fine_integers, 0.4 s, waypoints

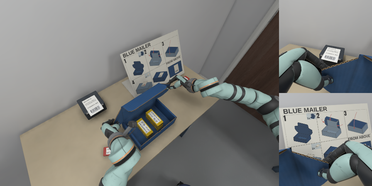R 645 -208 174, 44 57 -69, 80 -61 0, 0, tips 10 34 103, 17 42 105, 4 45 106. L 641 100 172, 45 -57 -69, -78 -62 1, 0, tips 11 -34 103, 18 -42 105, 3 -45 106. Base. Camera 389 160 695, 48 -36 -80, -61 -80 -1
64456,-20838,17356,-23375,-11594,-9966,0,1038,3411,10347,1719,4197,10496,380,4515,10630,64075,10039,17233,23539,-11290,9981,0,1064,-3416,10338,1795,-4205,10485,317,-4545,10597,0,0,0

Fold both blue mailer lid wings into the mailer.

63448,-19777,17440,-25100,-9020,-10754,0,1716,6271,8736,1532,2239,9461,440,2940,9782,63157,8934,17398,25250,-8709,10748,0,1712,-6174,8843,1562,-2461,9526,405,-3086,9766,-17,-14,0
